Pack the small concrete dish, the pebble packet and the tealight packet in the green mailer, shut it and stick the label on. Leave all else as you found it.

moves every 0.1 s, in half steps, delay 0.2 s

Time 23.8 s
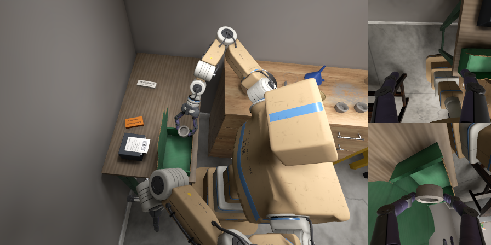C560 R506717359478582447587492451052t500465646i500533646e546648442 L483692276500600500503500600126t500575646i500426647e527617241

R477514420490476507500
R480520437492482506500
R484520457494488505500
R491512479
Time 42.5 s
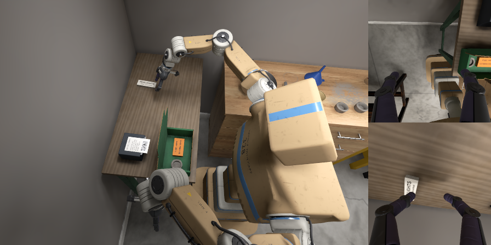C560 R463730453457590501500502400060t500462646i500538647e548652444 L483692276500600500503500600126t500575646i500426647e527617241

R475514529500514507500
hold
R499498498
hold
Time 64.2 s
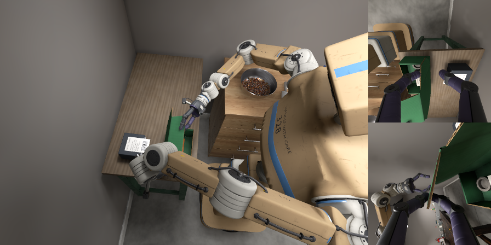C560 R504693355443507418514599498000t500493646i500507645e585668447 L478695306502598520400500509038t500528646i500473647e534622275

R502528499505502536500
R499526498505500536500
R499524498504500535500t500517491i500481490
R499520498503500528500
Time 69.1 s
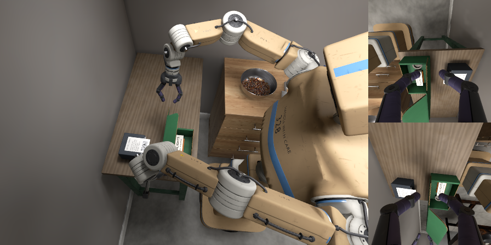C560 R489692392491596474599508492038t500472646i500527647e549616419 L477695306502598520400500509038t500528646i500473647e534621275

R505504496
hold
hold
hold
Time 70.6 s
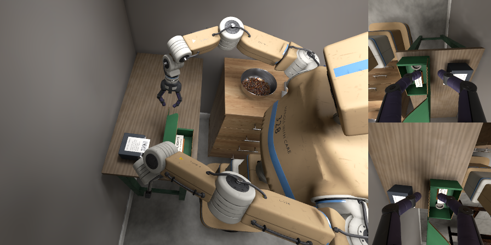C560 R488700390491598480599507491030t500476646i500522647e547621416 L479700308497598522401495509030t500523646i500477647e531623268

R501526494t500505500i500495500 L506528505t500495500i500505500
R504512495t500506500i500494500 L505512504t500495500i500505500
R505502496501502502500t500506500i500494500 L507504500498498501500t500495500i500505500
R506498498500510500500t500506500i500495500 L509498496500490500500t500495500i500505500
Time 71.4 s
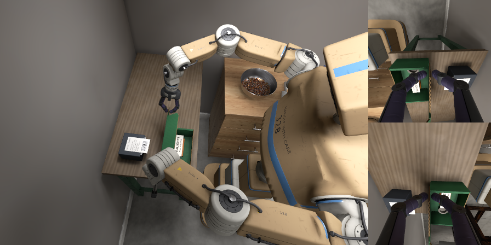C560 R488709388489597480597507478002t500490647i500509647e547626418 L480708309493597521400493497005t500510646i500488647e530627265

R518498494496540498500t500508495i500487493 L520498497502460496500t500500499i500505500
R521498491497540500500t500514492i500479487 L523500497503460498500t500496498i500505498
R523498490497540500500t500516492i500478487 L526500501504460499500t500490495i500513493
R524498489497540500500i500478488 L527500502504460499500t500483492i500520489
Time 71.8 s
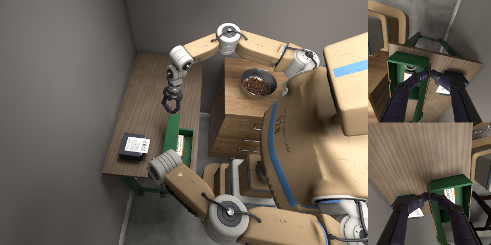C560 R490709388486597481589504455000t500491646i500507646e549628423 L482708309490597521404496473001t500509647i500492647e530629258

R523498487496540501500t500516492 L525498503504460499500t500482491i500521488
R521498484496540501500 L525498506504460499500i500521488
R519498483496540501500 L524498509504460499500
R518498481496540501500 L521498511504460499500
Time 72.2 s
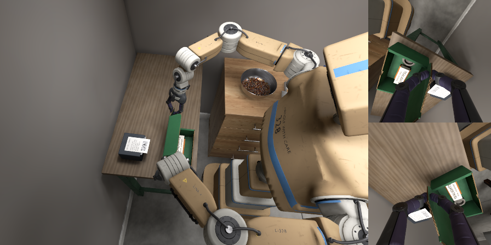C560 R494709387480597484572503431000t500492646i500506646e552631428 L486709309484597520415497447000t500508646i500493646e529632253

R518498481497540500500 L521498511504460499500e498498514
R515498481494540499500 L521498514503460498500e502496519
R514498479493540498500 L519498515505460496500e500494523
R514498479492540496500e493496488 L518500517508462494500e501494517
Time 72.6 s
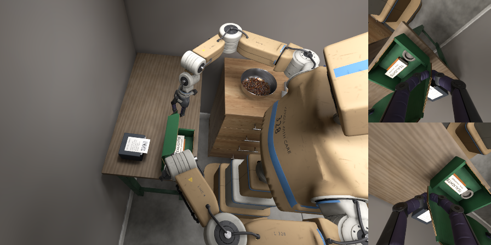C560 R498709383476596488546501411000t500492646i500506646e552632428 L491709312479596517437499422000t500507646i500493646e529632254

R511498479489538496500e492488489 L517500515511462494500
R509498478486536495500 L512498516512462493500
R509498478485536497500 L514500515514464492500
R507498480483536498500 L512498516515464493500
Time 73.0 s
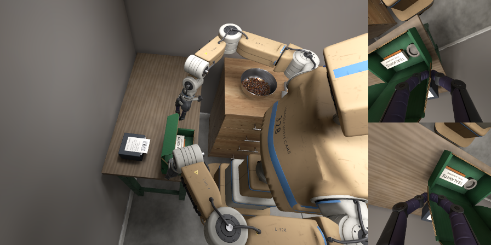C560 R500709380475596488523494403000t500492646i500506646e551632427 L493709315478596517458506409000t500507646i500493646e529633256

R507498480483538498500 L512500516516464495500
R506500478484536502500 L512500519516464498500
R507502477485536507500 L513502518515464503500
R513506478487534512500 L517508515516466511500
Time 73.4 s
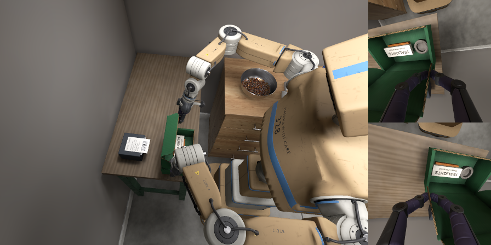C560 R501710376473595484497483402000t500492645i500506646e552635428 L495709319477595521484518403000t500507645i500493646e529636255

R517512479489530521500 L520512513516470518500
R521516484492516529500 L522516509515484526500
R522518489494500532500 L524520505513500530500
R522520493495488534500 L522522499511512534500
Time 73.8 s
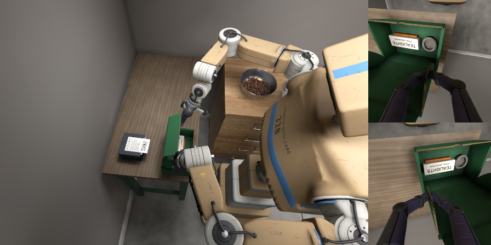C560 R503711372459590483478472406000t500493645i500507646e555641431 L498711322463590525503528404000t500506645i500492646e530642253

R522522496497482535500 L520522497509518536500
R522524499499480536500 L519524495508520534500
R520526500499480536500 L519526495508520534500
R518526504501478534500 L518526491505522534500
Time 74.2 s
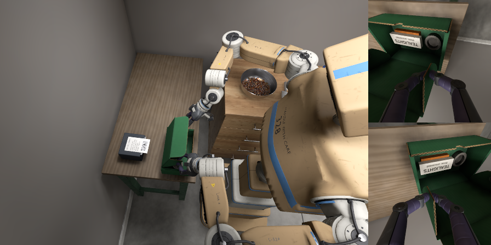C560 R506716370441577477493466406000t500493645i500507646e565651441 L501715323446577534488534407000t500506645i500492646e532650244

R516522508505476534500 L516524488503524533500t500486493i500523487e509496458
R512518509507478530500 L510520487500522530500e501484482
R509516508506482528500 L508518487498518527500e502498499
R508516504505488524500 L506518491499512521500e503516508
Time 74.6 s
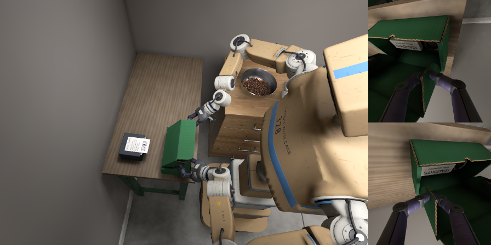C560 R510721371428562468516470406000t500493645i500507647e578660447 L505721321435561546466531411000t500506645i500492646e534652236

R506512501505494519500t500513493i500476486 L505514494499508518500e504522512
R504506499 L502508496500506513500e503516510
R502500499
R500498497500498503500
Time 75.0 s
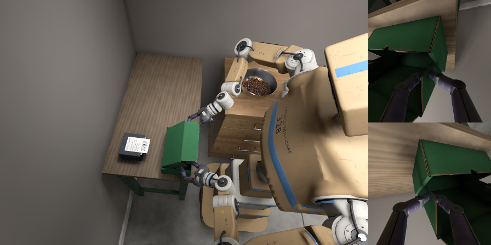C560 R511724373423554466524475406000t500493645i500507647e583665447 L505724320431554549458525413000t500505645i500491646e535655237

hold
hold
Rt500510496i500482490
Rt500503499i500493497
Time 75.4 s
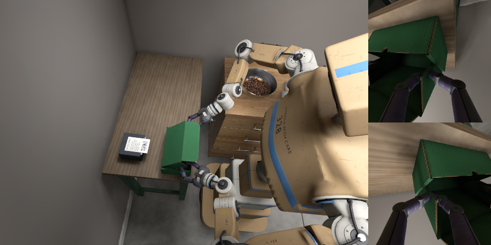C560 R510724372423553465525475406000t500493645i500507647e583665447 L505724320431554549457525413000t500505645i500491646e535655237

Rt500499500i500501500
Rt500497500i500503500 Lt500487494i500525486
Rt500495500i500505500
Rt500481500i500518499
Rt500472500i500522500
Rt500480500
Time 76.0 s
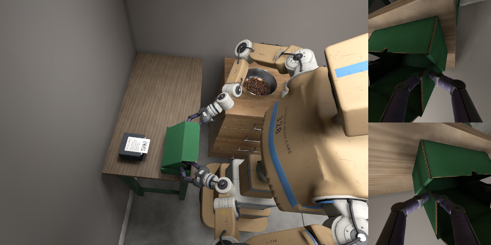C560 R510724372423553465525475406007t500488645i500512647e583665447 L505724320431554549457525413000t500505645i500491646e535655237

Rt500493501i500509500
hold
R506494498
R519486498503498500500t500501500
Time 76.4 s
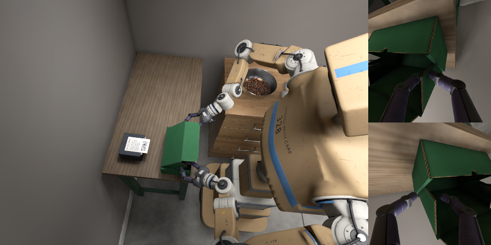C560 R510724372423553465525475406048t500467646i500531647e583665447 L505724320431554549457525413000t500505645i500491646e535655237

R532476499504494499500
R542470499510486500500
R546466500514478499500
R543470507517472499500
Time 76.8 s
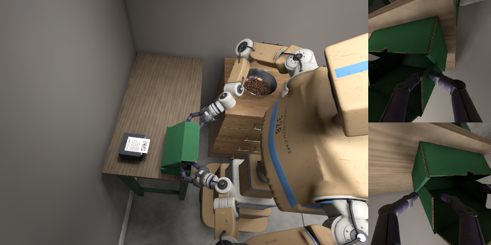C560 R514721372424554464528477407047t500468646i500531647e585662450 L505724320431554549457525413000t500505645i500491646e535655238

R538476514519468498500
R532480519520466497500
R527482525520466497500
R522480526522466499500
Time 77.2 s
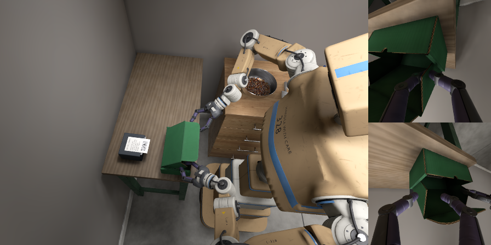C560 R523716374432559457546489412047t500468646i500531647e590652456 L505724320431554549457525413000t500505645i500491646e535655237

R520474520522466499500
R516456501520466497500
R510436480520466497500
R501424452519470498500e431452479
